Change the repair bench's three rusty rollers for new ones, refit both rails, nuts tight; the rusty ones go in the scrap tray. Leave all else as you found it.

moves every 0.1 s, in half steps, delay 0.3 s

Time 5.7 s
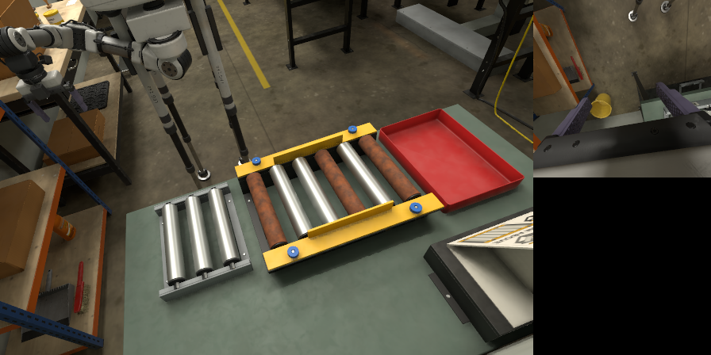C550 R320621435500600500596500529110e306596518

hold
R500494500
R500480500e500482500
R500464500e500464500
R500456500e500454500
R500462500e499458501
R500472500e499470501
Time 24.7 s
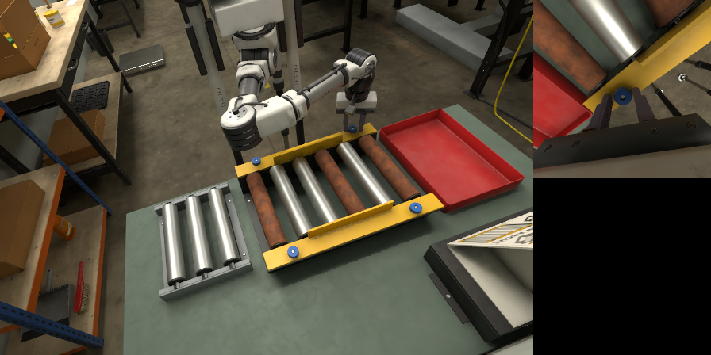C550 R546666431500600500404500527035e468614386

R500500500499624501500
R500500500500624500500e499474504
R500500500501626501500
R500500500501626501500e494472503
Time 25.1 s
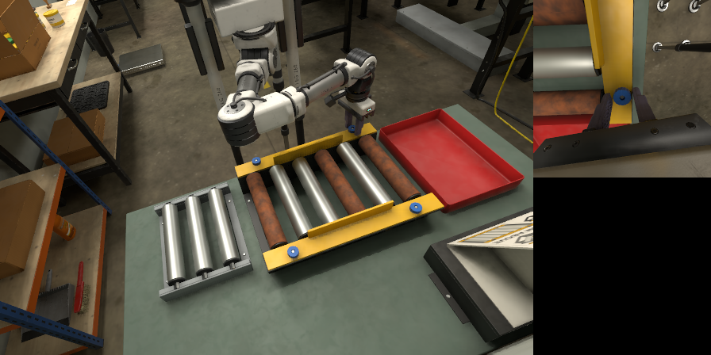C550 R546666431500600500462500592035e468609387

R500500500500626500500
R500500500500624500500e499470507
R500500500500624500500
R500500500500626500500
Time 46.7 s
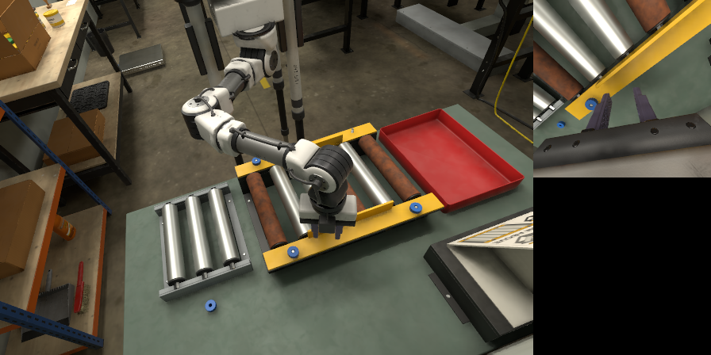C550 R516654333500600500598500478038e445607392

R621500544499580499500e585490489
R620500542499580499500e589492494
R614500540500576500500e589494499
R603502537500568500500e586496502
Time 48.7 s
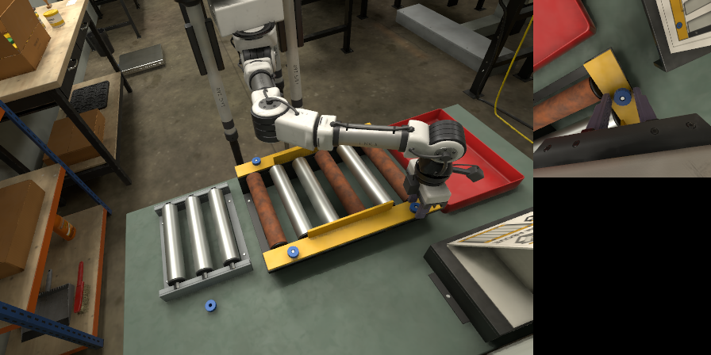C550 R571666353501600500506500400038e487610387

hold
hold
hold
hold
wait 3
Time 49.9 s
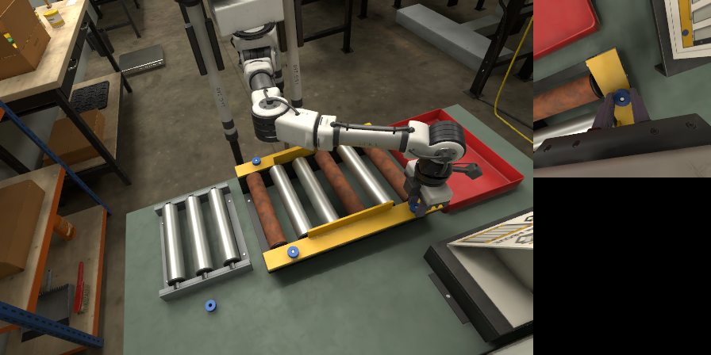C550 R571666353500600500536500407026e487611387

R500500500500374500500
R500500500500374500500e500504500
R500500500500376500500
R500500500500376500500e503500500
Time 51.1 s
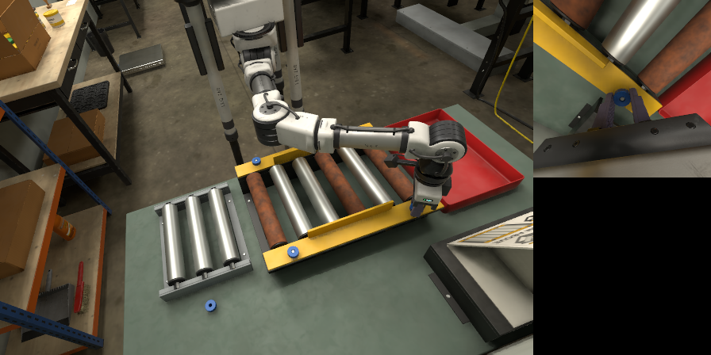C550 R570666353499600500521500598026e487613387

R501500501501374499500e497500500
R501500501501374499500
R501500501500374500500e500500500
R503500503500376500500
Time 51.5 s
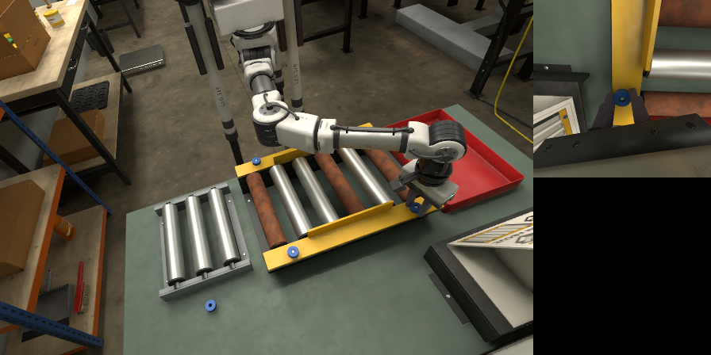C550 R570666353500600500437500577026e487614387

R503500503500376500500e503500500
R501500501500374500500
R501500501500376500515e500500500
R501500501500396500509
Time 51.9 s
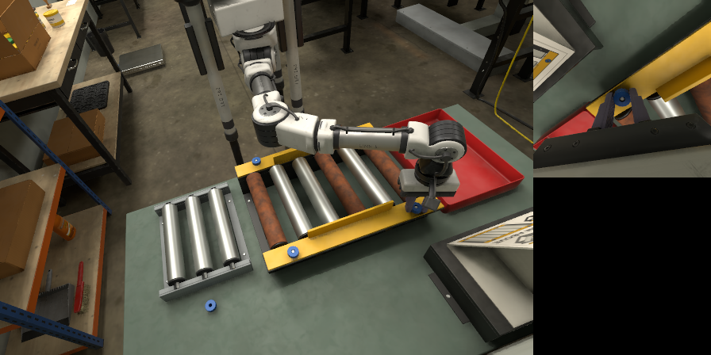C550 R571666353500600499401500488026e487614387

R500500503500426500500
R500500503500498500500e500496500
R499500499500568500500e500494500
R499500499500610500500
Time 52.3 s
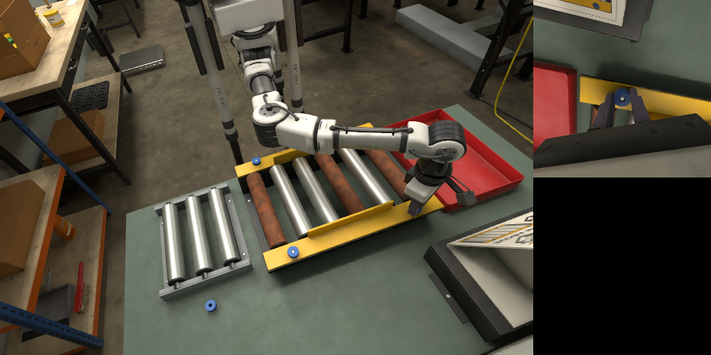C550 R571666353500600500435500424040e487614387

R500500500500622500500e500500500
R500500500500624500500
R500498500500624500500e503494500
R500500500500626500500
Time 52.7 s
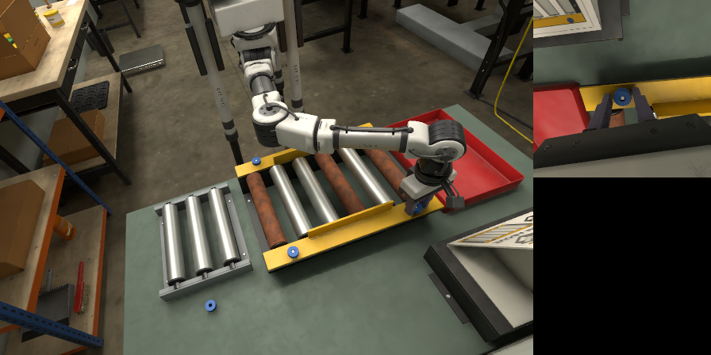C550 R571666353500600500405500468035e487614387

R500500500500626500500e503494500
R500500500500626500500
R500500500500624500500e503494500
R500502500500624500500
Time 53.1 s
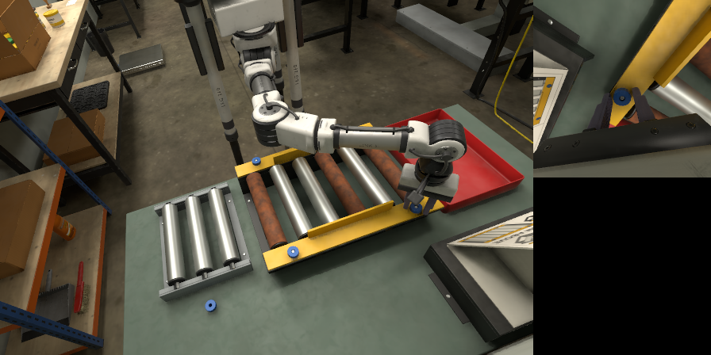C550 R571666353500600499422500563035e487613387

R500500500500626500500e503498500
R500500500501626499500
R500500500501624499500e497496500
R500500500501624501500
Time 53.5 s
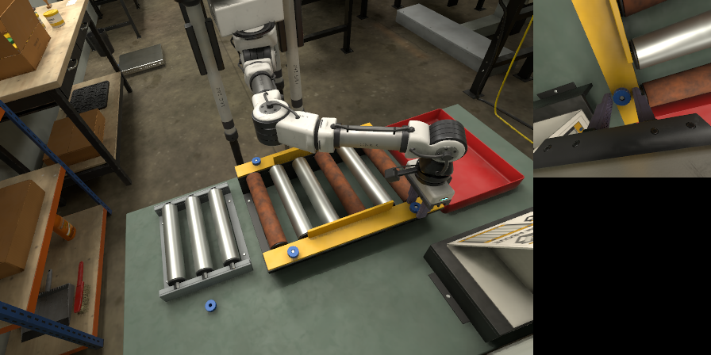C550 R571666353500600499490501599035e487613387

R500500500501626501500e501490501
R500500500500626500500
R500500500500626500500
R500500500500624500500e497498500
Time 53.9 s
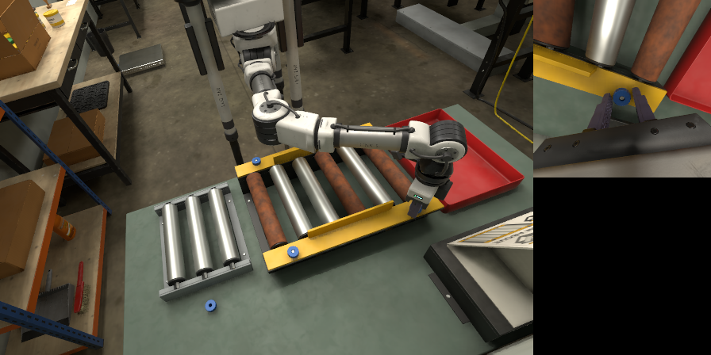C550 R571666353500600500571500570035e487612387

R500500500500624500500
R500498500500626500500e497494500
R500500500500626500500
R500500500500624500500e500492500
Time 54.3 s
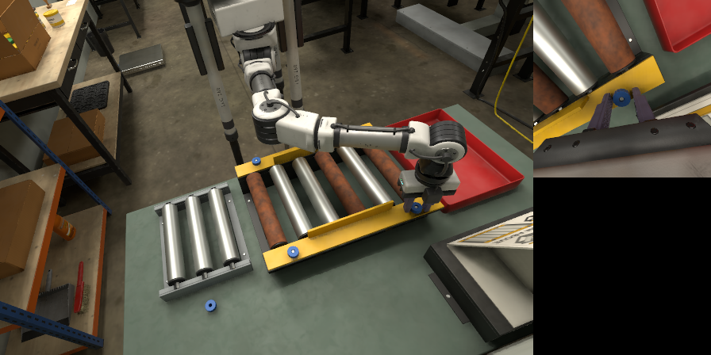C550 R571666353500600500599500488035e487612387

R500502500500622500487
R500500500500604500500e500494500
R500500500500572500500
R500500500500502500500
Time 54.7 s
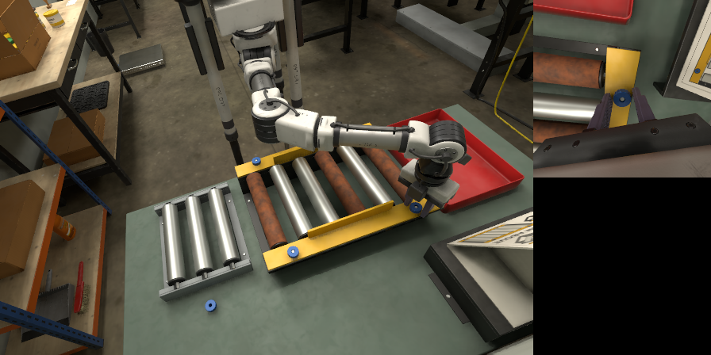C550 R571666353500600500552500415035e487611387

R500500500500432500500e500502500
R500500500500392500500
R500500500500378500500e503502500
R500500500500376500495
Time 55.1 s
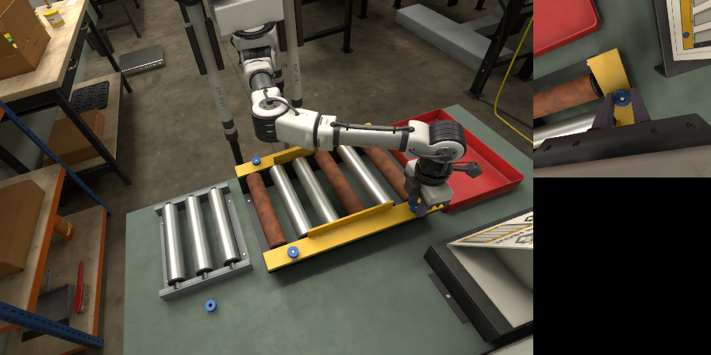C550 R571666353500600500526500404027e487610387

R500500500500374500500e500504500
R500500500500374500500
R500500500500374500500e503498500
R501500499500376500500
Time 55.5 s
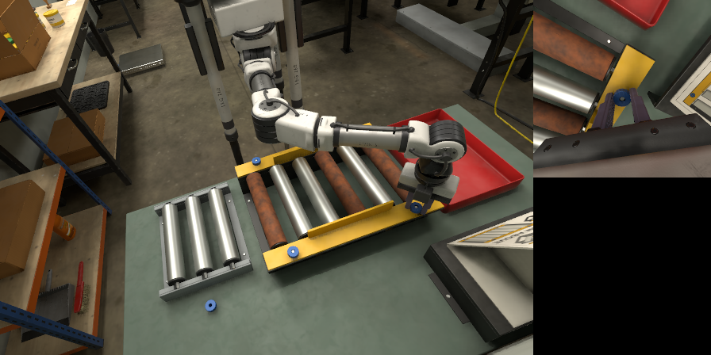C550 R571666353500600500590500457026e487611387

R501500499500376500500
R501500499500374500500e503504500
R501500499500374500500
R503500500500374500500e499500501
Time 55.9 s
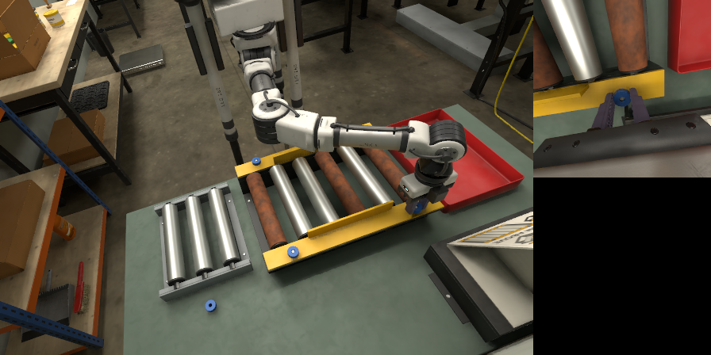C550 R570666353500600500590500544026e487612387

R503500500500374500500
R503500500501374499500e503500500
R503500500501376499500
R503500500501376499500e500502500
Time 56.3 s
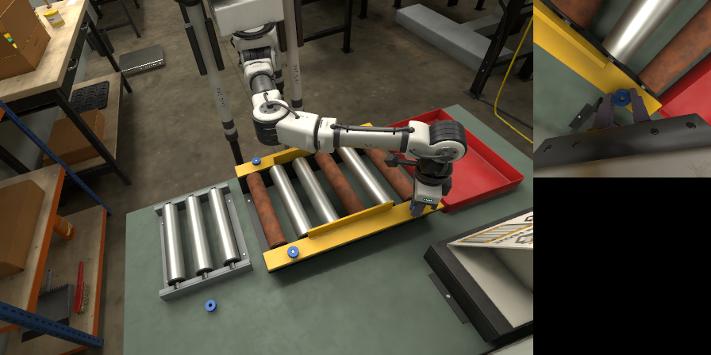C550 R570666353499600500521500598026e487613387

R501500501501374499500
R501500501501374499500e497502500
R501500501501374499500
R503500503500374500500e503500500
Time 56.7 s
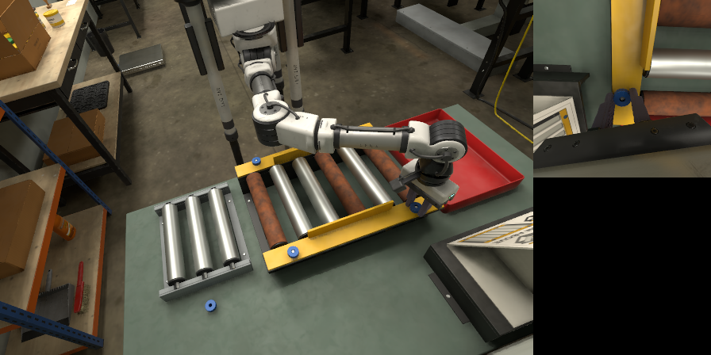C550 R570666353499600500428500570026e487613387

R503500503500374500500
R501500501501374499500e497502500
R501500501501378499514
R501500501500396500509e496496502
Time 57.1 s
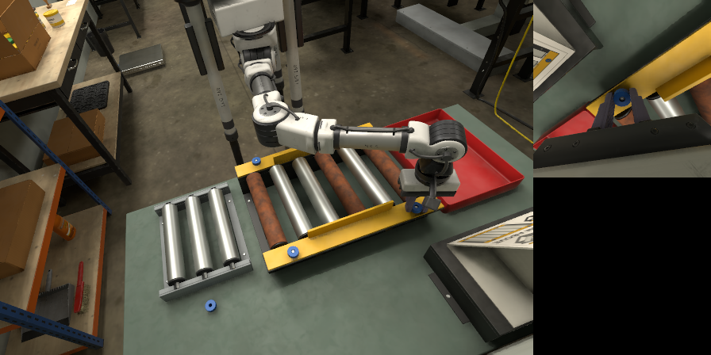C550 R571666353500600499400500498026e487614387

R501500501500420500500
R501500501501454499500
hold
R499500501500498500500
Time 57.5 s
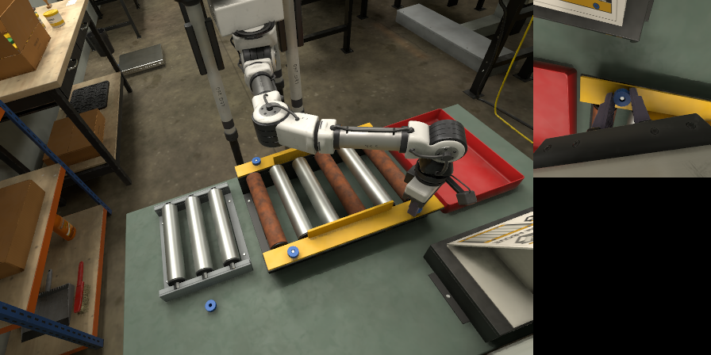C550 R571666353500600499432499427026e487614387

hold
R499500499
hold
hold
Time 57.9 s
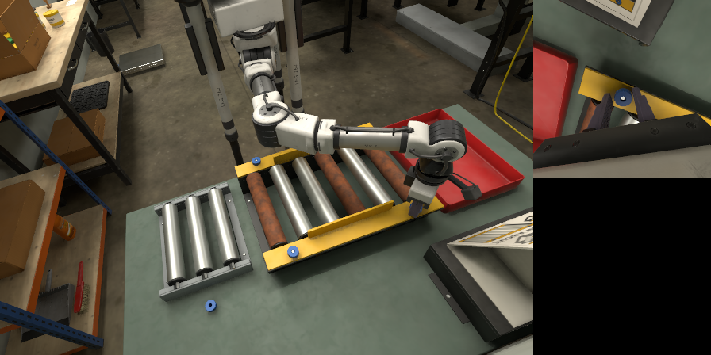C550 R571666353500600500442500418035e487614387

hold
R500500500500544500500
R500500500500588500500e500496500
R500500500500614500500
R500500500500622500500e500494500
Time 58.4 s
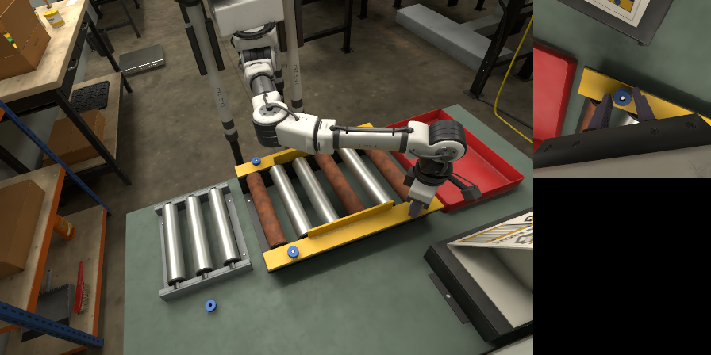C550 R571666353500600500442500419035e487614387

R500500500500624500500
R500500500500624500500
R500500500500626500500e500500500
R500500500501626501500
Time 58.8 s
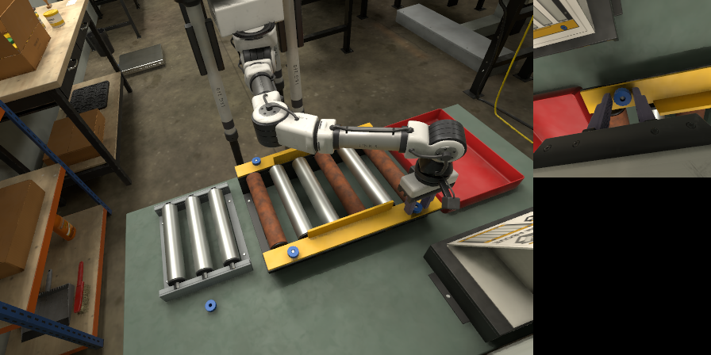C550 R571666353500600500402500479035e487614387

R500500500501626501500e501494501
R500502500500624500500
R500500500500624500500e500492500
R500500500500626500500
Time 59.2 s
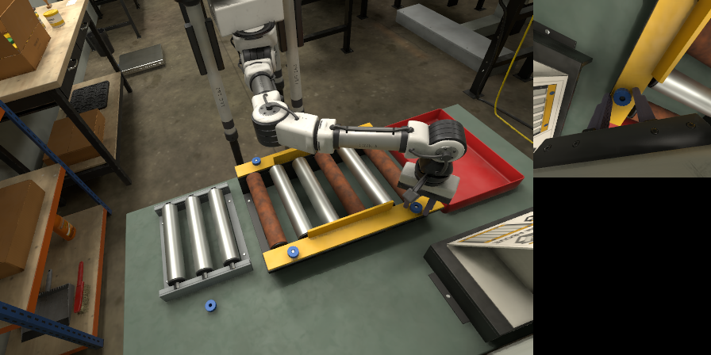C550 R571666353500600500422500563035e487614387

R500498500500626500500e500496500
R500500500501624501500
R500500500501624501500e501494501
R500502500500626500500
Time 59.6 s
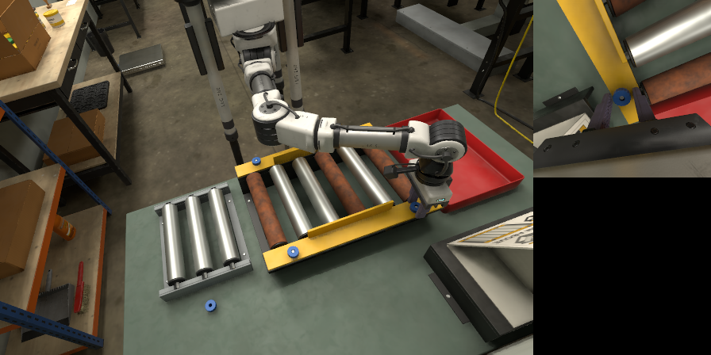C550 R571666353500600500512500599035e487613387

R500500500500626500500e497496500
R499500501500626500500
R500500500500624500500e500492500
R500500500500624500500
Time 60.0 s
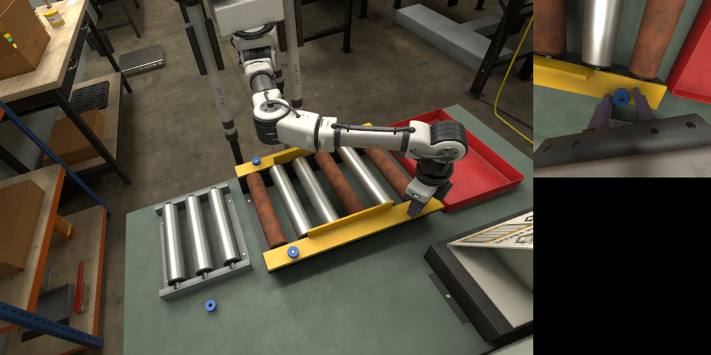C550 R571666353500600500579500562035e487612387

R500498500500626500500e500494500
R500500500500626500500
R500500500500624500500e500494500
R500500500500622500487
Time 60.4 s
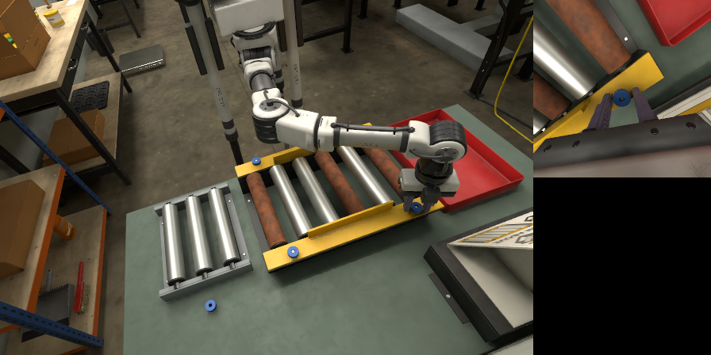C550 R571666353500600500597500477035e487611387

R500498500500604500500e496490502
R500500500500574500500
R500500500500502500500
R500500500500432500500
